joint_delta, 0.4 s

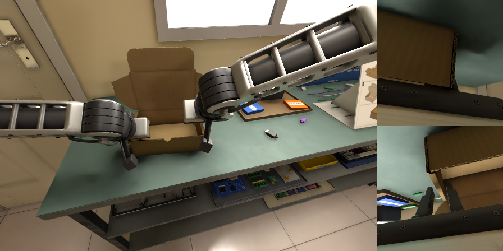R joints 122 12 -121 112 -111 56 -83, 473 7 850, 60 13 -79, -21 98 0, 26. L joints 86 55 -95 133 -135 87 -87, 438 205 804, 60 13 -79, -21 98 0, 9. Torso joints 253. Base. Head 6 41. Camera 124 8 1134, 75 8 -66, 10 -99 0

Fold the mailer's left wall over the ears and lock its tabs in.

R585533566387811652204500 L510502508503516509498491 B500500500 E499500
